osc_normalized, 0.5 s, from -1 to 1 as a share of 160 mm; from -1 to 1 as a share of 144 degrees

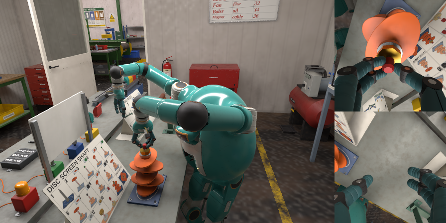R 362 -356 1097, 1 0 -100, 1 -100 0, 59, tips 0 -39 146, 12 37 147, -12 37 146. L 360 -41 1044, -6 -23 -97, 98 -18 -2, 10, tips 0 13 144, 12 -15 146, -12 -12 146. Base. Camera 678 806 1580, -43 -82 -38, -88 48 -4

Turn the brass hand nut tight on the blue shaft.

[0.000, 0.000, 0.000, 0.000, 0.000, 0.000, 0.06, 0.000, 0.000, 0.000, 0.000, 0.000, 0.000, 0.000, 0.000, 0.000, 0.000, 0.000, 0.000, 0.000, 0.000, 0.000, 0.74, 0.000, 0.150, 0.064, 0.000, -0.129, 0.043, 0.000, -0.126, 0.045, 0.000, 0.000, 0.000]
